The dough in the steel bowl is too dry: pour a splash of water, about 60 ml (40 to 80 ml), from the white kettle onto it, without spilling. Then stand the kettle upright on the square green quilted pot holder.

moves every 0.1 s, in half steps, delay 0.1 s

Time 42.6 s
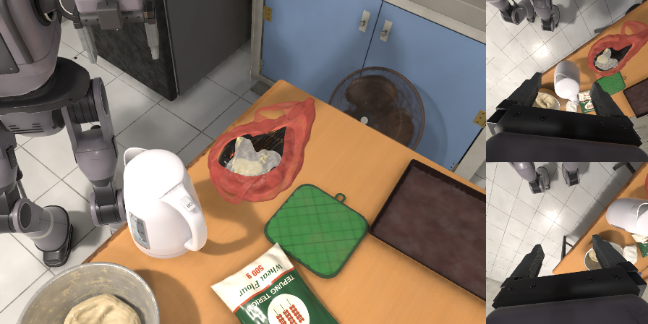C554 R381635377501600500599499512094e311597377 L450633404500600499599500512094e480595468

hold
L515508492499502493500
L540520482496504484497
L562532470495508477500
L577536462494512470495
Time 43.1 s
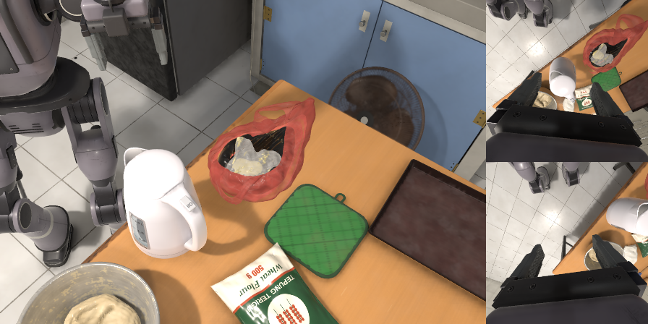C554 R381635377501600500599499512094e311597377 L455636401507600498599493510094e480595467

L583536460493514466500
L581532458490514466497
L578528458490516466500
L576522458492518467500
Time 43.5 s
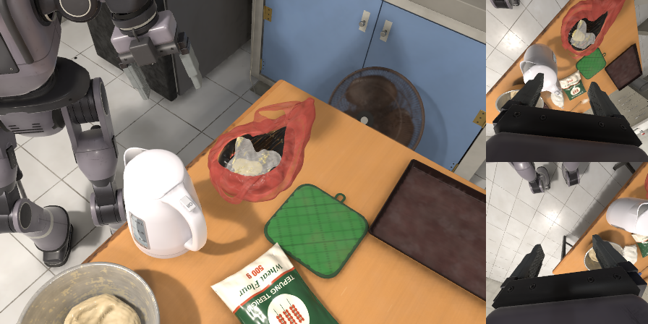C554 R381635377501600500599499512094e311597377 L472643393530595490595470501086e483598465

L571518457492518467500
L567514458492520467495
L561510457493522469500
L559506457493522469497
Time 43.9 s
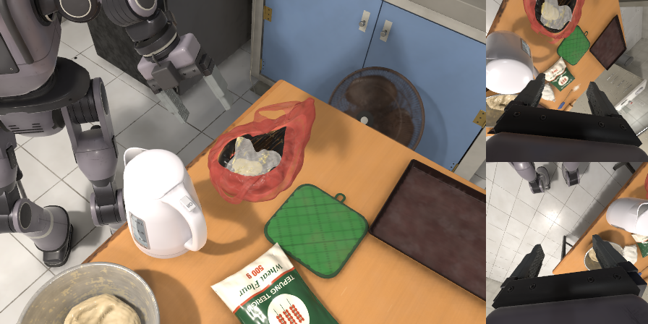C554 R381635377501600500599499512094e311597377 L487647384549585480585448490081e485601463

L554502456493522469500
L549498455494524470500
L544496457494524470500
L540494458496524471495
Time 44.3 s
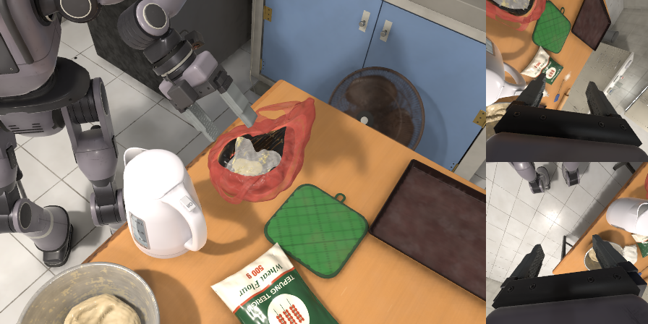C554 R381635377501600500599499512094e311597377 L498648374562571467569430479078e486603461

L534492458496524471500
L530490459496524471500
L527488459497526470500
L523488460498526472495
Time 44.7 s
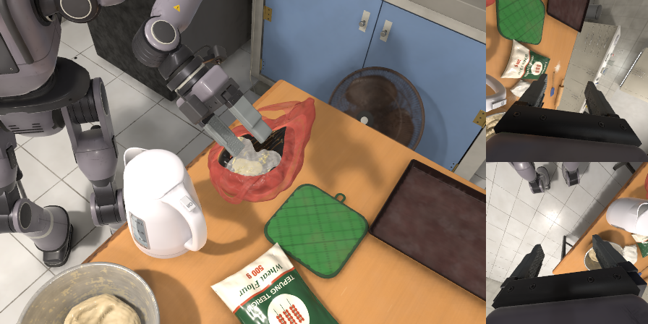C554 R381635377501600500599499512094e311597377 L506646365568556453548417470073e487605460

L517488460500526473500
L515486460500526473497
L512486462498526472500
L510486464500524473500
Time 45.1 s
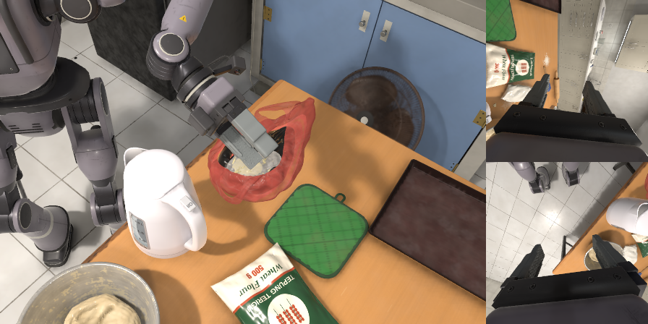C554 R381635377501600500599499512094e311597377 L509643356568541439523410464065e487606459

L506484465500524473500
L503486465500526473495
L500488467501526472500
L497488470503524473500
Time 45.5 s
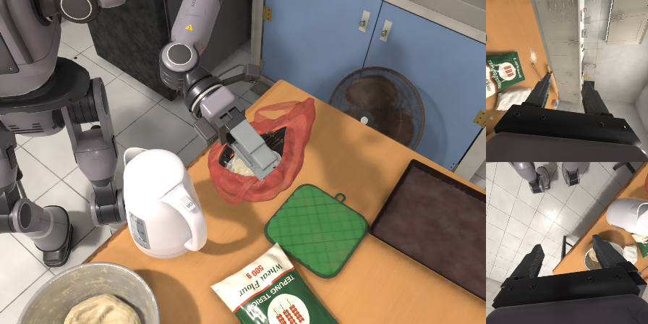C554 R381635377501600500599499512094e311597377 L510640349562528427497408462060e488608458

L496488471504526472500
L494490473504526472495
L491492473503526473500
L490494474503524473497
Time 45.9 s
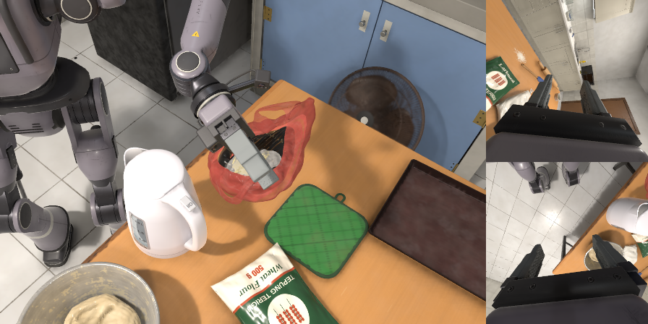C554 R381635377501600500599499512094e311597377 L509638343552518417471412462055e489610458

L488496475504524472500
L488496478507526472500
L485500481507526472500
L484500482505524473495
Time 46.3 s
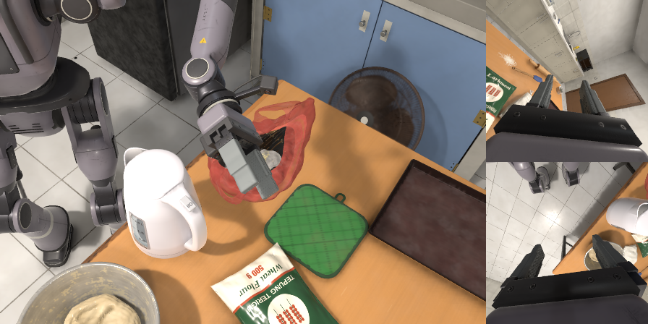C554 R381635377501600500599499512094e311597377 L507637338538512408446422467052e490612458

L482504484505524473500
L484504485505526473500
L482506489508526473500
L485508492508524473500
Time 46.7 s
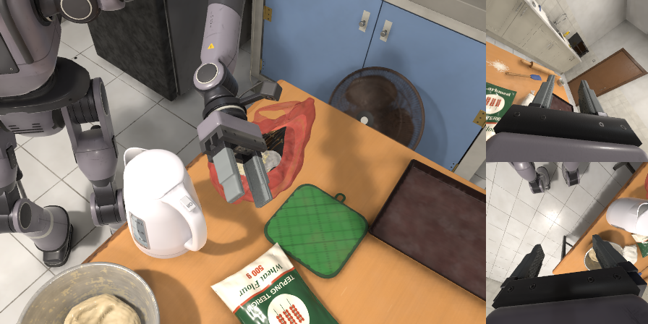C554 R381635377501600500599499512094e311597377 L503638334522510403427436476047e491617458

L483512494507524475500
L483516496507526475500
L483516499508526473500
L484518501508526473500
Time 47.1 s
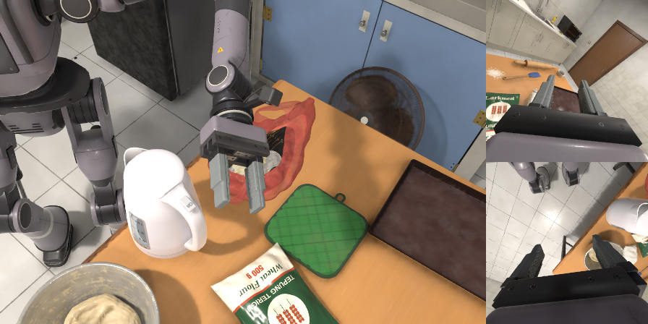C554 R381635377501600500599499512094e311597377 L499641334506513401412453488047e492621459

L484520504510526475500
L484522506511526476500
L487522512511528476500
L487524515511528476500
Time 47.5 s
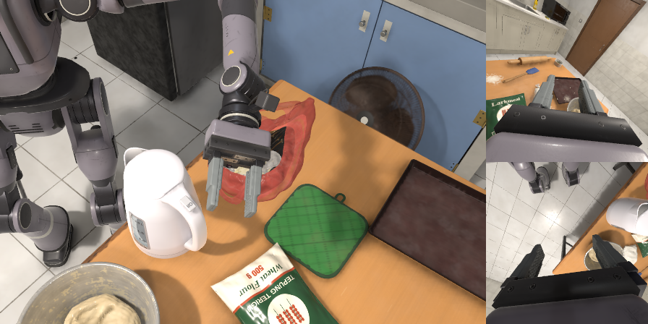C554 R381635377501600500599499512094e311597377 L496646335490520403404471504047e493627460

L488524516509528478500
L491528519509528478500
L493528525511528479500
L494528529512528481500
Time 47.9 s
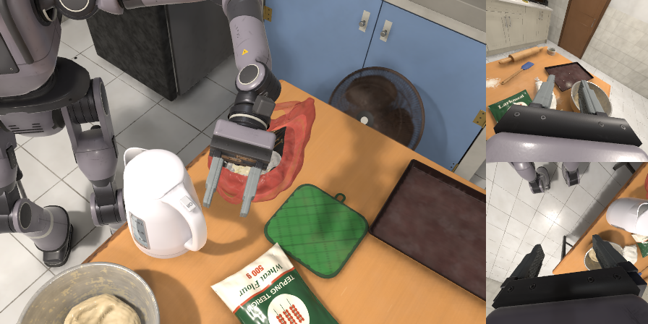C554 R381635377501600500599499512094e311597377 L494651339474530408404486523047e493630460

L494526535512530481500
L496526537512530481500
L498526542512532481500
L498526545512532484500
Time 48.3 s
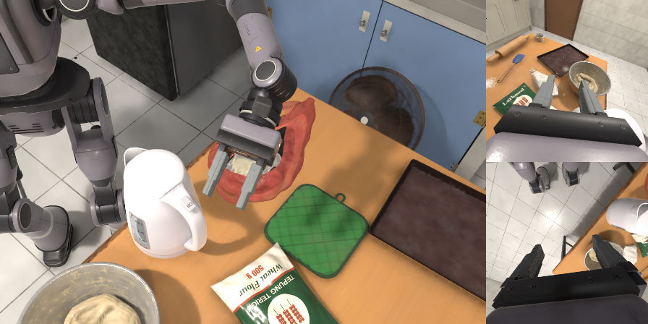C554 R381635377501600500599499512094e311597377 L493657347459543419410497544047e493630460

L499522550512532486500
L502518552513532488500
L503514551512528492500
L501512543510522493500
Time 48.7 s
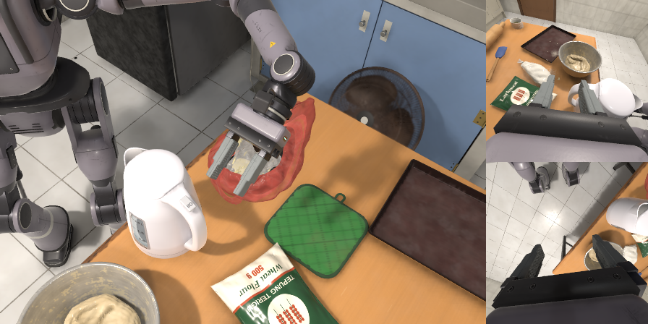C554 R381635377501600500599499512094e311597377 L493661358447554435423501564047e493630460

L502508528506514495500
L499504511503506497500
hold
hold
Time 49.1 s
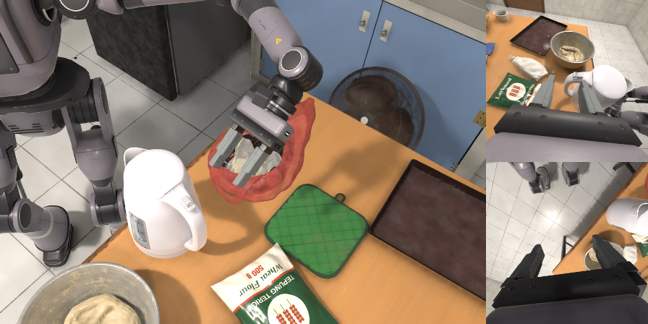C554 R381635377501600500599499512094e311597377 L493662363443558441429500570047e493630460

hold
R500504500 L501504499
R500516500e500516500 L501516499e500518497
R500534500e500534500 L500532500e500534500
R500546500e499544499 L500546500e500544500
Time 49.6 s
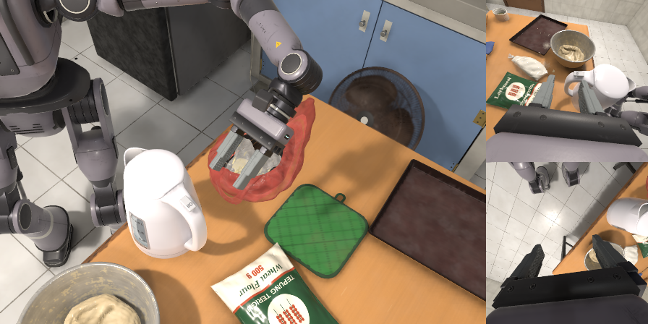C554 R381638377501600500599499512094e311598377 L493665363443558441429500570047e493631459

R500550500e497546497 L500550500e500542500
R500548500e499544499 L500550500e500540500
R500542500e500542500 L500542500e500540500
R500540500e500542500 L500540500e500542500
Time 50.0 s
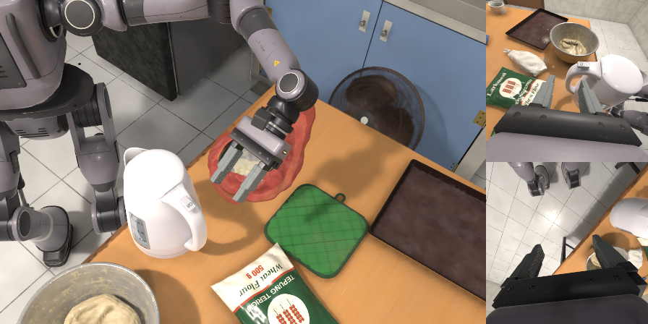C554 R381649377501600500599499512094e311610376 L493677363443558441429500570047e493643460

R500540500e500540500 L500540500e500542500
R500540500e500540500 L500540500e500542500
R500538500e500538500 L500536500e500538500
R500530500e500536503 L500532500e500538500
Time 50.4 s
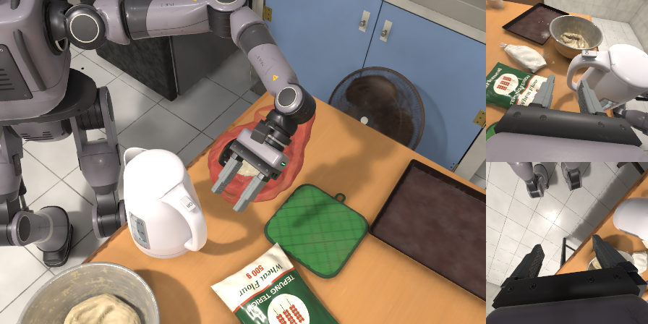C554 R381657377501600500599499512094e311616376 L493684363443557441429500570047e493650460

R500516500e501524504 L500518500e500528500
hold
hold
hold
